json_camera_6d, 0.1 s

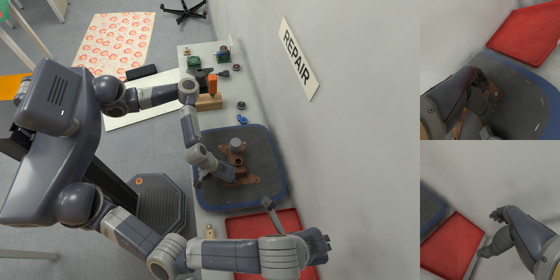R 234 274 602, 2 49 87, 97 -22 10, 88, tips 15 -4 124, 21 99 126, 4 99 125, -12 99 122, -28 99 105. L 67 186 982, 6 50 87, -97 -16 16, 11, tips 18 -29 107, 18 -65 108, 6 -44 74, -10 -40 66, -21 -39 59. Base. Camera 1039, -2 -49 -87
{"right": {"position": [0.234, 0.274, 0.602], "rotation": [-0.239, -0.844, 0.480, 0.971, -0.218, 0.100], "gripper": 0.088, "thumb": [0.015, -0.004, 0.124], "index": [0.021, 0.099, 0.126], "middle": [0.004, 0.099, 0.125], "ring": [-0.012, 0.099, 0.122], "little": [-0.028, 0.099, 0.105]}, "left": {"position": [0.067, 0.186, 0.982], "rotation": [-0.222, 0.852, -0.474, -0.973, -0.164, 0.161], "gripper": 0.011, "thumb": [0.018, -0.029, 0.107], "index": [0.018, -0.065, 0.108], "middle": [0.006, -0.044, 0.074], "ring": [-0.010, -0.040, 0.066], "little": [-0.021, -0.039, 0.059]}, "base": [0.000, 0.000, 0.000]}

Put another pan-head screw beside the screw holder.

{"right": {"position": [0.234, 0.274, 0.602], "rotation": [-0.240, -0.843, 0.481, 0.971, -0.219, 0.100], "gripper": 0.088, "thumb": [0.015, -0.004, 0.124], "index": [0.021, 0.099, 0.126], "middle": [0.004, 0.099, 0.125], "ring": [-0.012, 0.099, 0.122], "little": [-0.028, 0.099, 0.105]}, "left": {"position": [0.068, 0.188, 0.986], "rotation": [-0.215, 0.855, -0.472, -0.975, -0.161, 0.153], "gripper": 0.011, "thumb": [0.018, -0.028, 0.106], "index": [0.018, -0.065, 0.108], "middle": [0.006, -0.044, 0.074], "ring": [-0.010, -0.040, 0.066], "little": [-0.021, -0.039, 0.059]}, "base": [0.000, 0.000, 0.000]}
